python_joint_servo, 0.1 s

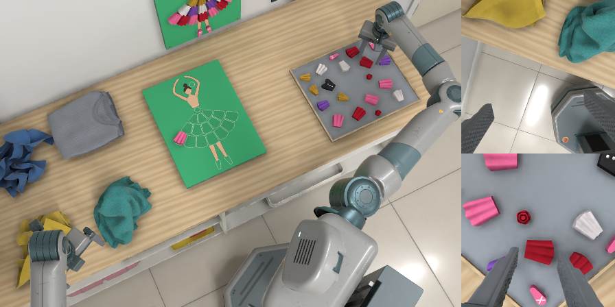R joints 111 105 -110 80 -96 89 -123, 295 -830 850, 0 -1 -100, 99 16 0, 56. L joints 122 52 -104 102 -68 98 -130, 560 322 1104, 0 0 -100, 0 -100 0, 128. Torso joints 642. Base. Camera 118 228 2479, 21 -27 -94, -81 -59 -1
right.servo_j([1.933, 1.833, -1.920, 1.399, -1.667, 1.553, -2.143])
right.gripper.move(0.056)
left.servo_j([2.136, 0.903, -1.808, 1.782, -1.190, 1.707, -2.277])
left.gripper.move(0.128)
torso.move(0.642)
base.move(0.000, 0.000, 0.000)

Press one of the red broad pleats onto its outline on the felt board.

right.servo_j([1.931, 1.831, -1.931, 1.397, -1.663, 1.540, -2.138])
